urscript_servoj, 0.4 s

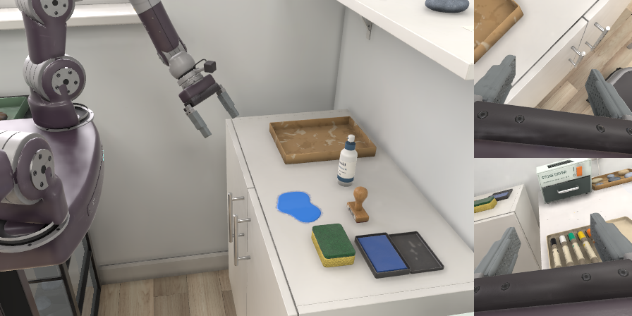R joints 108 78 5 132 -97 -80 147, 223 -396 61, 99 -10 -7, -11 -99 -2, 94. L joints 34 5 53 97 76 40 22, 429 269 113, 49 -41 -77, -79 -58 -19, 94. Torso joints 679. Camera 303 -795 654, 13 84 -52, 99 -16 -1
servoj([1.8769, 1.3613, 0.0860, 2.2960, -1.6989, -1.3989, 2.5682]) # right
rq_move(0) # right
servoj([0.5880, 0.0894, 0.9197, 1.6999, 1.3196, 0.6903, 0.3797]) # left
rq_move(0) # left
set_torso([0.679])

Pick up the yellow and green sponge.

servoj([0.2831, 0.1926, 0.7442, 1.6783, 1.1870, 0.6533, 0.7299]) # left
